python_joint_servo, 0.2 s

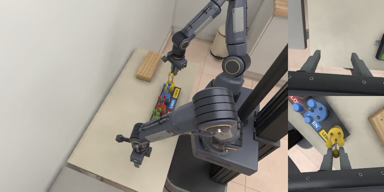R joints 22 24 38 125 -46 52 -9, 352 -172 189, 0 0 -100, 84 -53 0, 14. L joints 11 20 -13 119 -24 36 -4, 360 343 147, 0 0 -100, 0 -100 0, 70. Torso joints 583. Base. Camera 252 635 1023, 19 -56 -80, -94 -35 2
right.servo_j([0.377, 0.417, 0.665, 2.179, -0.796, 0.899, -0.156])
right.gripper.move(0.014)
left.servo_j([0.188, 0.356, -0.231, 2.072, -0.421, 0.624, -0.066])
left.gripper.move(0.070)
torso.move(0.583)
base.move(0.000, 0.000, 0.000)

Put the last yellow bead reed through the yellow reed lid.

right.servo_j([0.371, 0.435, 0.648, 2.189, -0.824, 0.878, -0.136])
right.gripper.move(0.010)
